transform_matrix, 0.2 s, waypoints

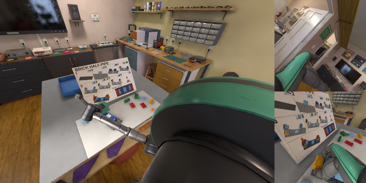R 541 -260 37, 52 5 -85, 10 -99 0, 27, tips 15 18 124, 15 75 125, 6 45 63, -10 42 56, -22 42 51. L 280 449 425, 84 -54 -2, -53 -82 -22, 96, tips 15 12 123, 21 -106 124, 4 -106 125, -13 -107 122, -28 -104 102. Base. Head -51 36. Camera 76 -67 554, 48 -63 -62, -78 -63 4
right matrix: 0.850 0.100 0.516 0.541 0.085 -0.995 0.054 -0.260 0.519 -0.002 -0.855 0.037; gripper: 0.027; thumb: 0.015 0.018 0.124; index: 0.015 0.075 0.125; middle: 0.006 0.045 0.063; ring: -0.010 0.042 0.056; little: -0.022 0.042 0.051
left matrix: -0.105 -0.531 0.841 0.280 -0.198 -0.818 -0.541 0.449 0.975 -0.223 -0.019 0.425; gripper: 0.096; thumb: 0.015 0.012 0.123; index: 0.021 -0.106 0.124; middle: 0.004 -0.106 0.125; ring: -0.013 -0.107 0.122; little: -0.028 -0.104 0.102
base: 0.000 0.000 0.000
head: -0.891 0.635

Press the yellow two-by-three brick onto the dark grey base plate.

right matrix: 0.853 0.092 0.513 0.538 0.077 -0.996 0.049 -0.261 0.515 -0.002 -0.857 0.026; gripper: 0.011; thumb: 0.017 0.054 0.112; index: 0.020 0.040 0.113; middle: 0.006 0.044 0.063; ring: -0.011 0.042 0.056; little: -0.021 0.041 0.052
left matrix: -0.100 -0.531 0.841 0.281 -0.199 -0.818 -0.540 0.449 0.975 -0.222 -0.024 0.426
head: -0.880 0.635
